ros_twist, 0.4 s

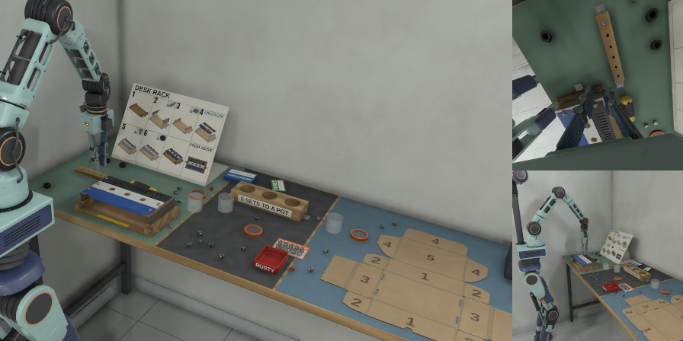R 495 70 108, -1 0 -100, 100 -7 -1, 20. Base. Camera -824 -1027 962, 83 33 -45, 41 -91 9

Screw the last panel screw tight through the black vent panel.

twist: {linear: {x: 0.023, y: 0.045, z: -0.001}, angular: {x: -0.01, y: -0.01, z: 1.06}}
gripper: {position: 0.020}
cmd_vel: {linear: {x: 0.000, y: 0.000}, angular: {z: 0.000}}
